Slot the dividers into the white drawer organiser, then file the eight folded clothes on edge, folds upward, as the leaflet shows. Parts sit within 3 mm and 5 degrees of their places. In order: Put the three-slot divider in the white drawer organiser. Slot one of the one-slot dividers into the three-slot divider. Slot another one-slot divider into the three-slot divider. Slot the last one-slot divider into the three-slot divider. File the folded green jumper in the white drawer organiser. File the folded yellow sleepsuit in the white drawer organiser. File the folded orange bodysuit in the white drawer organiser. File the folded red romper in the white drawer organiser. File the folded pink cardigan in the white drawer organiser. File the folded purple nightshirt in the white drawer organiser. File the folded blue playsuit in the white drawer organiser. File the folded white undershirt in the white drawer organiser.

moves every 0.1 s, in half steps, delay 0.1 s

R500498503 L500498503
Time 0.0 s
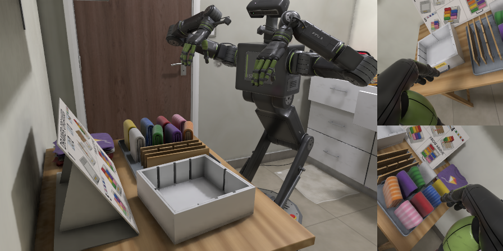C519 R506540576500600501429501429096t515488623i521606624m504606625r487607622l472604602e478514652 L564547513500600500571500571096t515512623i521394624m504394625r487393622l472396602e643537506

R500494503 L500492503
R501480502e500482500 L501480502e500482500
R503464503e500466500 L501464502e500466500
R503452503e500458500 L503452503e497458500
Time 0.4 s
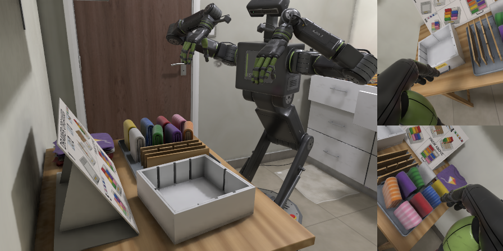C519 R506536576500600501429501429096t515488623i521606624m504606625r487607622l472604602e478510652 L564543513500600500571500571096t515512623i521394624m504394625r487393622l472396602e643533506

R500450503e502458499 L501450504e496458498
R500456503e500460500 L500456503e497460500
R500460503e500462500 L500460503e500460500
R500462503e500464500 L500462503e500462500
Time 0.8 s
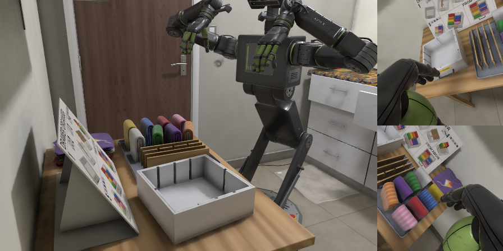C519 R506526576500600501429501429096t515488623i521606624m504606625r487607622l472604602e478501652 L564533513500600500571500571096t515512623i521394624m504394625r487393622l472396602e643524506

R503462503e500464500 L501460502e500464500
R503464503e499464498 L501462502e500466500
R503468503e497466500 L501468504e503466500
R500482503e497478500 L501482504e506476500
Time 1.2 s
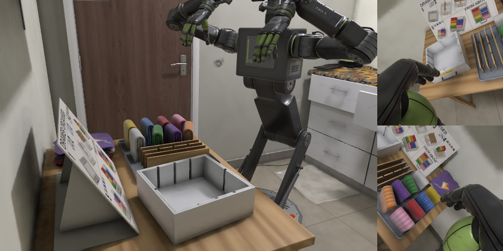C519 R506518576500600501429501429096t515488623i521606624m504606625r487607622l472604602e478493652 L564526513500600500571500570096t515512623i521394624m504394625r487393622l472396602e643516506

hold
hold
hold
hold
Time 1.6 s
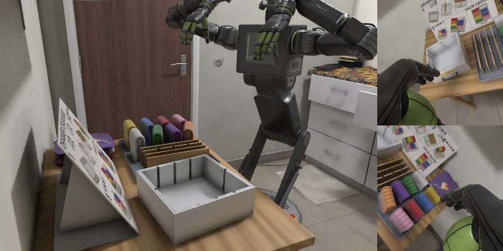C519 R506518576500600501429501429096t515488623i521606624m504606625r487607622l472604602e478492652 L564525513500600500571500571096t515512623i521394624m504394625r487393622l472396602e643515506

hold
B501502496
B502505486
B504510474
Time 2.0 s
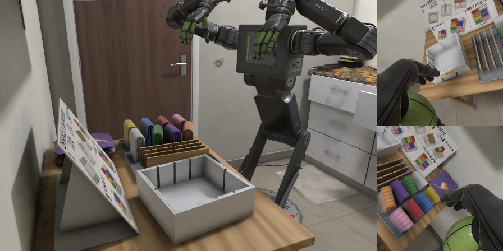C519 R505518577500600501428501431096t515488623i521606624m504606625r487607622l472604602e479492653 L562525513500600500572500569096t515512623i521394624m504394625r487393622l472396602e642515504

B507515462
B509519452
B511522443
B513525435
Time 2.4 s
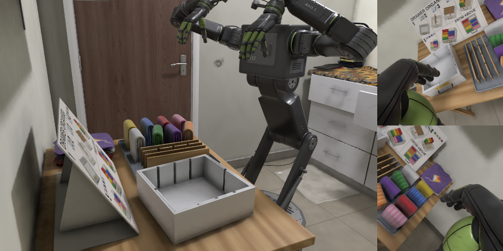C519 R501518582500600501419501441096t515488623i521606624m504606625r487607622l472604602e486492661 L549525510500600500581500558096t515512623i521394624m504394625r487393622l472396602e626515491

L501498502 B514527429
B514528426
B514528425
B514528425
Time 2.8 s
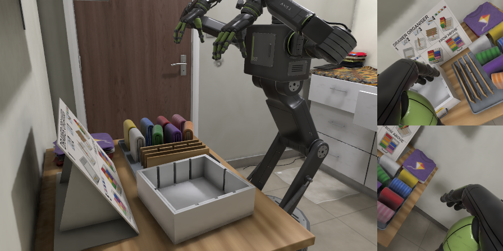C519 R497518592501600501408501461096t515488623i521606624m504606625r487607622l472604602e499492672 L527525511500600500592500539096t515512623i521394624m504394625r487393622l472396602e598515475

B514527427
B513525433
B512523440
B510520448
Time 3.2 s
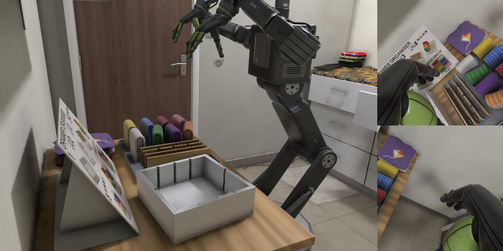C519 R494518601501600500402501481096t515488623i521606624m504606625r487607622l472604602e513492680 L507525516500600500598500519096t515512623i521394624m504394625r487393622l472396602e569515466

B508516458
B505512469
B503507481
hold
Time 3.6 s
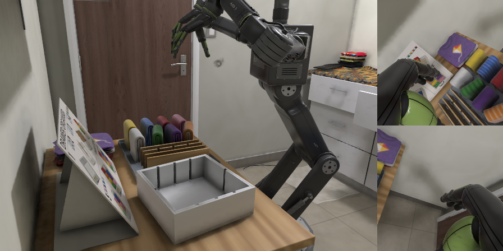C519 R494518606501600500400501491096t515488623i521606624m504606625r487607622l472604602e521492682 L498525520500600500600500509096t515512623i521394624m504394625r487393622l472396602e554515464

hold
hold
hold
hold
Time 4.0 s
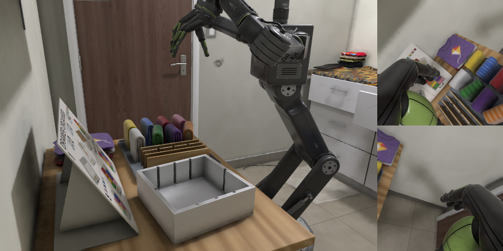C519 R494518606501600500400501491096t515488623i521606624m504606625r487607622l472604602e521492682 L498525520500600500600500509096t515512623i521394624m504394625r487393622l472396602e555515464

hold
Lr500503501
Li501500500m501500500r500525500l501510505
Li502500500m502500500r501555484l504540505
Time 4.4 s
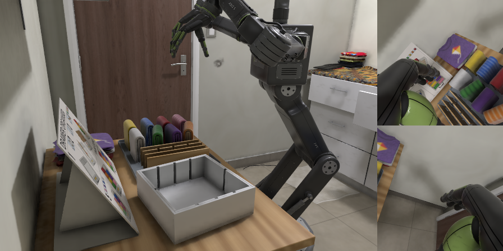C519 R494518606501600500400501491096t515488623i521606624m504606625r487607622l472604602e521492682 L498525520500600500600500509096t515512623i521394624m504394625r487401623l472398603e555515464

Li502500500r502559458l507562483
Lr502537446l506551456
Lr501512463l503524456
Lr501501485l500502474
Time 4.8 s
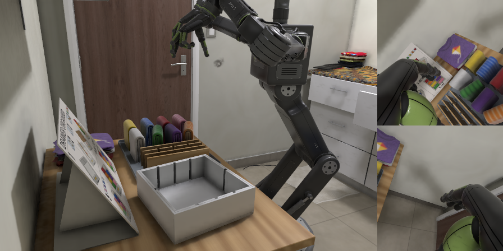C519 R494518606501600500400501491096t515488623i521606624m504606625r487607622l472604602e521492682 L498525520500600500600500509096t515512623i523394624m506394625r489460570l479462569e555515464

Lr501500496l500500494
R506498510 L501500502500498500500t500494501i500509501m500507500l500499497
R520498536e528492536 L497512497500486500500t500488501i500515501m500512500r500500499
R531498561e546494560 L492526491500474500500t500487501i501514500m500512500
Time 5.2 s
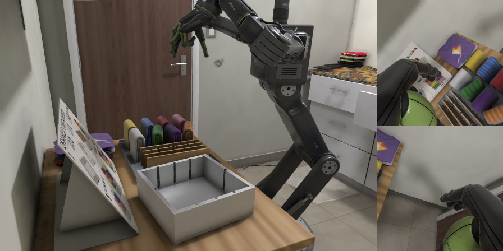C519 R495518609501600501400501491096t515488623i521606624m504606625r487607622l472604602e523492685 L497527519500600500599500513089t515506624i523404626m506400625r490460566l478461561e554515464

R537498574e550510568 L490534488498468501500t500487500i501511500m500512500
R538498575e549520563 L488538486498464501500t500488500i500512500m500512500e494502502
R532498562 L487540485500462500500t500487500i500513500m500512500e495494504
R523498546 L487540482500462500500t500487500i500512500m500512500e495490504
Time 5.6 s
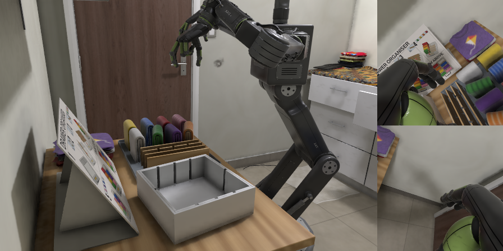C519 R503518624500600500400500491096t515488623i521606624m504606625r487607622l472604602e534495699 L494535516500600500592500539058t515490624i524420625m506416625r490460566l478461560e554516465

R512498524 L487540482500462500500t500489500i500512500m500512500e491494505
R505498506 L487540482500462500500t500490500i500512500m500512500e488494508
L487540482500464500500t500491500i500512500m500512500e489484509
L487538482498464501500t500490500i500505500m500512500e488480510
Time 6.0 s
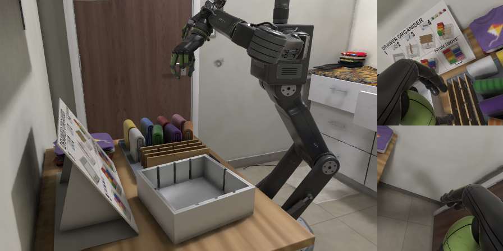C519 R504518627501600500400501491096t515488623i521606624m504606625r487607622l472604602e537496702 L491545512500600500577500564030t515477624i524435626m506431626r490460566l478461560e552514466

L489536483498462501500t500490500i500504500m500505500e485484510
L489538483500462500500t500496500i500502500m500504500e480490514
L489540483500462500500t500496500e480490514
L489540483500462500500t500495499i499504499m500505499r500500499l501500499e477484519
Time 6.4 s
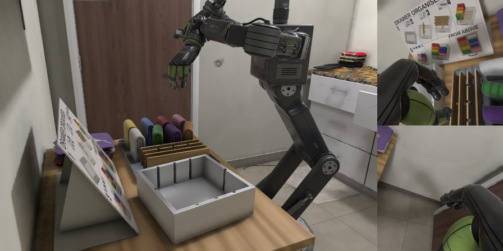C519 R504518627501600500400501491096t515488623i521606624m504606625r487607622l472604602e537496701 L488554508500600500555500583016t515469625i524439626m506438626r490460566l478461560e548511468

L487540482500464500500t500499500i500501500m500501500r500500499e479484518
L487538482500464500500t500499500r499500500e479486518
L489538483500462500500t500501500r500500501e474492522
L489538483498462501500i500499500e474494522
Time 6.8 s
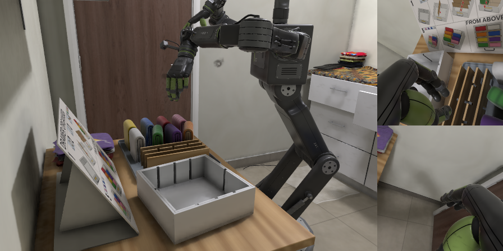C519 R504518627501600500400501491096t515488623i521606624m504606625r487607622l472604602e537496701 L484563505500600500529500596013t515467624i524440625m506439625r490460566l479461559e543508473

L489540483498464501500e473504523
L486540483500464500500e474510522
L487540482500462500500e472504526
L487538482500462500500e474506525
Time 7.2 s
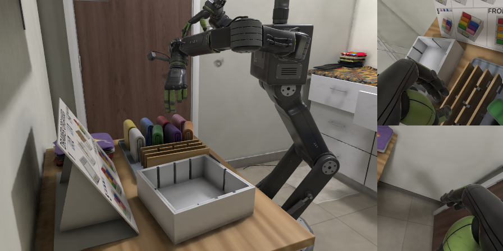C519 R504518627501600500400501491096t515488623i521606624m504606625r487607622l472604602e537496701 L481573501500600500501500600013t515467624i524439625m506439626r490460566l479461559e538509478

L489538483500462500500e474514525
L489540483500464500500e475524524
L489538483498466501500
L490540485498468501500
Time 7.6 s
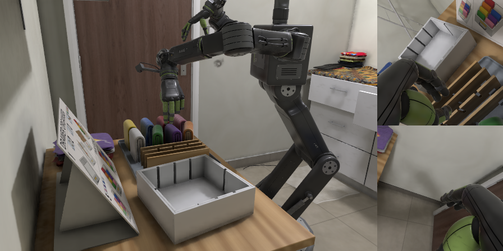C519 R504518627501600500400501491096t515488623i521606624m504606625r487607622l472604602e537496701 L478582497500600500473500596013t515467624i524439625m506439626r490460566l479461559e533513482

L492540488500476500500
L496538493500484500500
L499520496
L502504499501498502500
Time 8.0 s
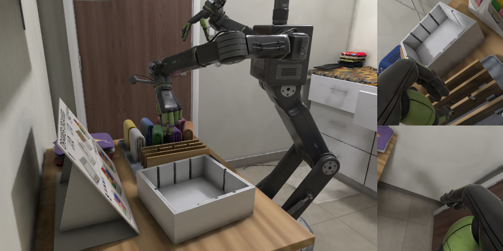C519 R504518627501600500400501491096t515488623i521606624m504606625r487607622l472604602e537496701 L476589495501600500461500592013t515467624i524439625m506439626r490460566l479461559e530518485

hold
L503498500500500500500
hold
hold
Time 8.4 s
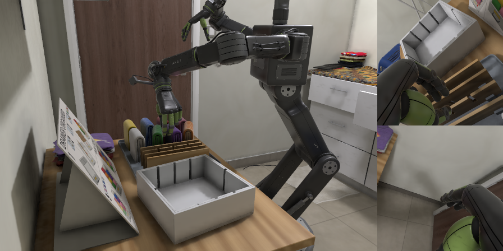C519 R504518627501600500400501491096t515488623i521606624m504606625r487607622l472604602e537496701 L476589495500600500460500592013t515467624i524439625m506439626r490460566l479461559e530518485

hold
L503496500
R506496500
L503496500
hold
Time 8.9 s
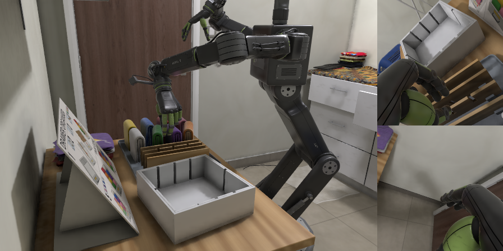C519 R505518627501600500400501491096t515488623i521606624m504606625r487607622l472604602e537496701 L476589495500600500460500592013t515467624i524439625m506439626r490460566l479461559e530518485

hold
L502522496
L500548494
L502556496
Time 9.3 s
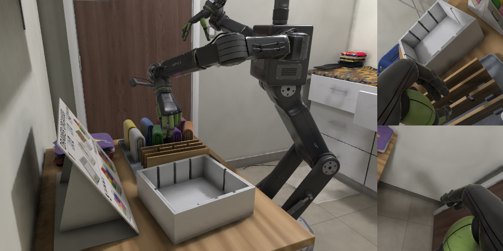C519 R505518628501600500400501491096t515488623i521606624m504606625r487607622l472604602e537496701 L476595495500600500460500592013t515467624i524439625m506439626r490460566l479461559e530521486

L502550496
L502538499
R503498500 L502526499e495510510
L503512500
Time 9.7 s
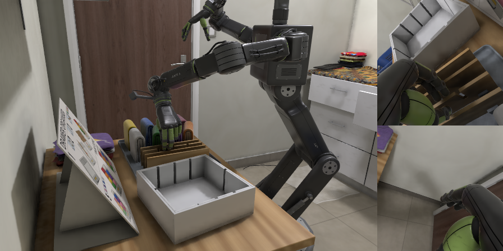C519 R504518627501600500400501491096t515488623i521606624m504606625r487607622l472604602e537496701 L476604494500600500460500592013t515467624i524439625m506439626r490460566l479461559e529526487

L503502500
hold
hold
Lt500496500i500505500m500505500
hold
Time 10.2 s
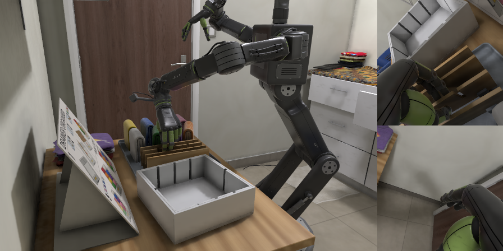C519 R504518627501600500400501491096t515488623i521606624m504606625r487607622l472604602e537495702 L476604494500600500460500592013t515467624i524439625m506439626r490460566l479461559e529526488

Lt500496500i500505500m500506500
Lt500496500i500504500m500501499
Li500500499
Lt500499500i499502499m500503499
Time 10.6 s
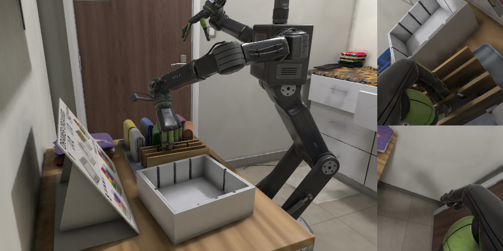C519 R504518627501600500400501491096t515488623i521606624m504606625r487607622l472604602e537495702 L476604494500600500460500592005t515463624i524444626m506443626r490460566l479461559e529526487

Lt500494497i499505498m500506498r500500498l500500499
Lt501488495i498509497m500509497r500500497l500500497
Lt501486495i498509497m500509496
Lr500500497l501500497
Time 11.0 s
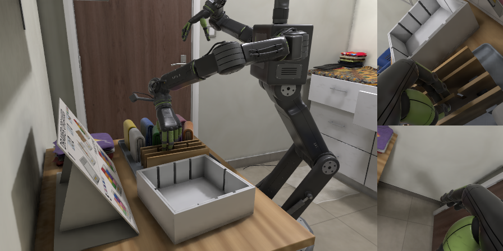C519 R504518627501600500400501491096t515488623i521606624m504606625r487607622l472604602e537495702 L476604494500600500460500592002t515462624i524445625m506445625r490460564l479461557e529526487

Lr500500497
Lr500500497l501499498
Lr500500497l500500498
L501492502
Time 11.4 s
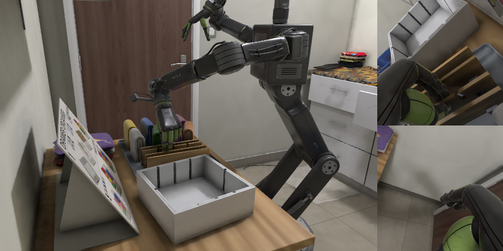C519 R504518627501600500400501491096t515488623i521606624m504606625r487607622l472604602e537495702 L476604494500600500460500592002t515461624i523445625m507445625r490460561l479460555e529526487

L501464502r500499497l500500498
L500432500
L505410493
L508404485499498498500t502486495i499507498r499499498l500499499
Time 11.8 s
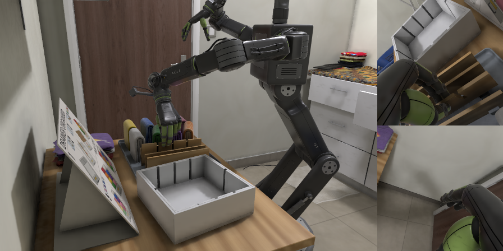C519 R504518627501600500400501491096t515488623i521606624m504606625r487607622l472604602e537495702 L476595494500600500460500592002t515462624i523445625m507445625r491459558l479460553e531520485

L513412463e522452476
L519428439502496499500
L525452421502494499500r500498499l500499499
L527474411500494497500
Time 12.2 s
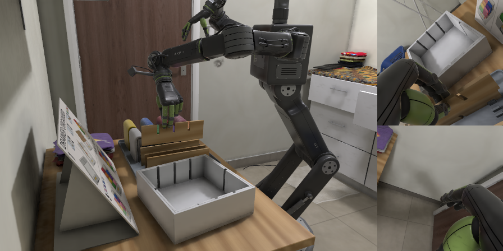C519 R504518628501600500400501491096t515488623i521606624m504606625r487607622l472604602e537496702 L479577484500600500458500591002t515462624i524445626m507445625r490458556l478459552e538512477

L530488406
L529496404499496498500
L530500406500494500500e536498472
L530500406502494499500
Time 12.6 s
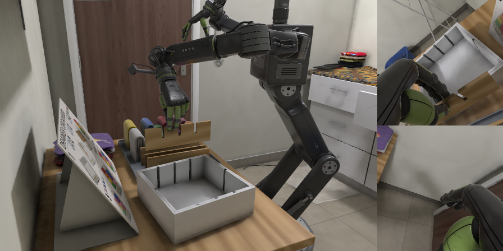C519 R504518627501600500400501491096t515488623i521606624m504606625r487607622l472604602e537496702 L485576463502600501455500589002t515462624i524445626m507445625r490457556l478458551e547512469

L530498406502494499500
L530500406499494498500
L528504413499496498500
L524506424499496498500
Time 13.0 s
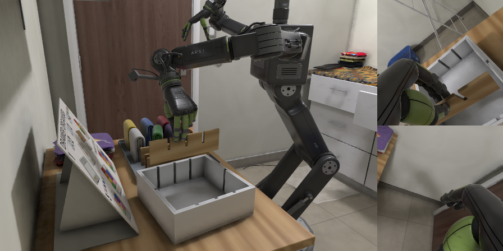C519 R505518627501600500400501491096t515488623i521606624m504606625r487607622l472604602e537496702 L491576442503600502451500587002t515462624i524445626m507445625r490457556l478458551e553513465

L519512442
L513518460e500502500
L509510479e498498501
Le500504500
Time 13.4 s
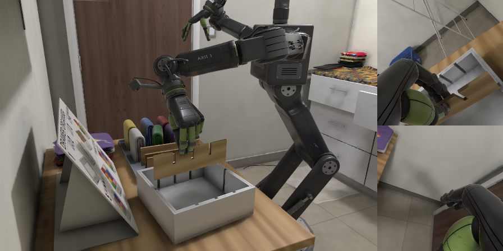C519 R504518627501600500400501491096t515488623i521606624m504606625r487607622l472604602e537496702 L495580430504600502450501586002t515462624i524445626m507445625r490457556l478458551e554514464

hold
L503496503500498500500
L503498503
hold
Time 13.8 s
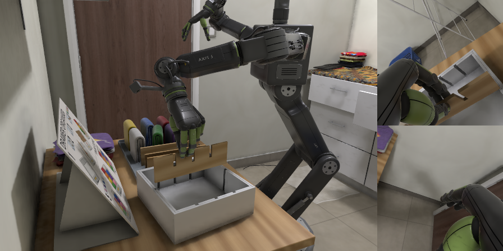C519 R505518627501600500400501491096t515488623i521606624m504606625r487607622l472604602e537496702 L495580430504600502449501586002t515462624i524445626m507445625r490457556l478458551e554515464

L503502503
L503506503497500500500
L503510503
L503510500498498501500
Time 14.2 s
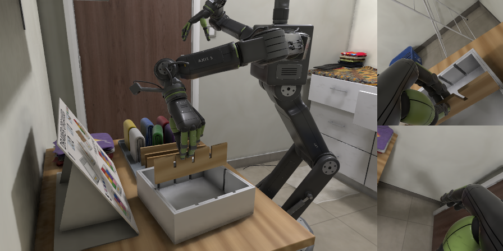C519 R504518627501600500400501491096t515488623i521606624m504606625r487607622l472604602e537496702 L495582430504600501449501586002t515462624i524445626m507445625r490457556l478458551e554516464

L503508500498498501500
L503508503
L503508503497500500500t503486495m499507497
L503508503
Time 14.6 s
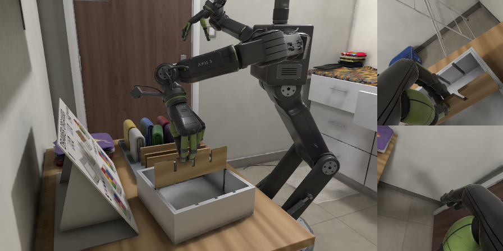C519 R504518627501600500400501491096t515488623i521606624m504606625r487607622l472604602e537496702 L495584430503600500448502586002t515462624i524445626m507445625r490457556l478458551e554517464

L503504503500500500500
hold
L501496502
hold
hold
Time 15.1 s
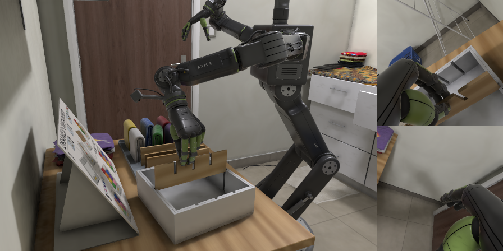C519 R504518627501600500400501491096t515488623i521606624m504606625r487607622l472604602e537496702 L495586430504600499448502586002t516462624i524445626m507445626r490457556l478458551e554518465

hold
hold
L501494504
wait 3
L503500503
L504504502
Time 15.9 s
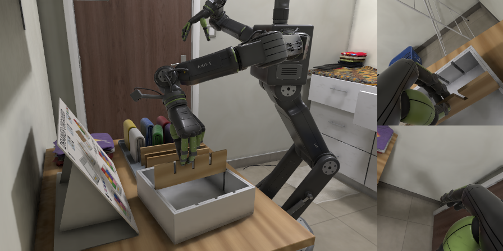C519 R504518627501600500400501491096t515488623i521606624m504606625r487607622l472604602e537496702 L495585430504600499448502586002t516462624i524445626m507445626r490457556l478458551e553518465

L503508500
L501508502
L503508503
L504508502502500499500
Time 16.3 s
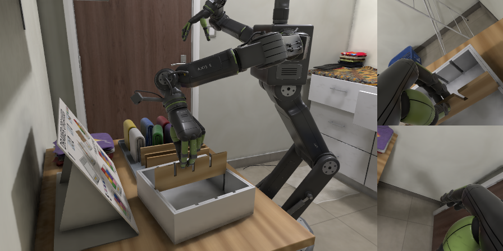C519 R504518627501600500400501491096t515488623i521606624m504606625r487607622l472604602e537496702 L495588430504600499448502586002t516462624i524445626m507445626r490457556l478458551e553519465

L503508500
L501506502
L501506502
L501508502
